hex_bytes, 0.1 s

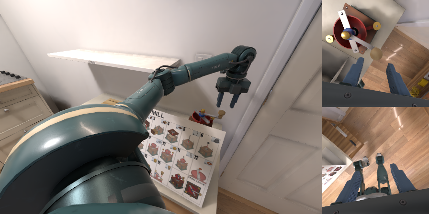R 382 140 -12, 0 100 0, 54 0 -84, 60. L 294 292 447, 2 100 1, 99 -2 -14, 47. Base. Head 57 34. Camera 558, 0 56 83, 100 0 0

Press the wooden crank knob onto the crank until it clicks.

8008008008008008007367337E776E7A685B801470800800800800800
